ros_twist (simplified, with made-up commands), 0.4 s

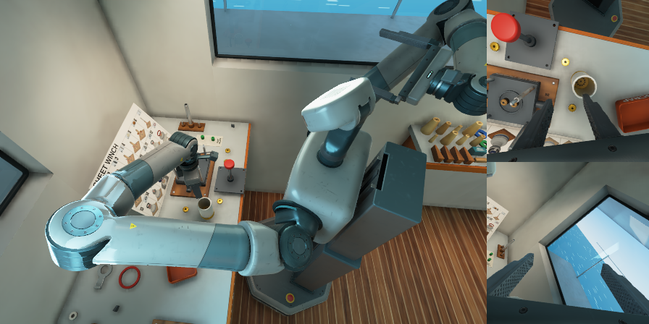R 55 -266 1406, 95 -30 -8, -17 -72 67, 128. L 442 125 979, 0 0 -100, -67 74 0, 56. Base. Camera 86 430 1783, 26 -50 -82, -89 -45 0

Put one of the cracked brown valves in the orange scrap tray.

right_twist: {linear: {x: 0.001, y: -0.001, z: 0.000}, angular: {x: 0.00, y: 0.00, z: 0.00}}
right_gripper: {position: 0.128}
left_twist: {linear: {x: 0.185, y: -0.109, z: 0.005}, angular: {x: 0.00, y: 0.00, z: 1.13}}
left_gripper: {position: 0.026}
cmd_vel: {linear: {x: 0.000, y: 0.000}, angular: {z: 0.000}}
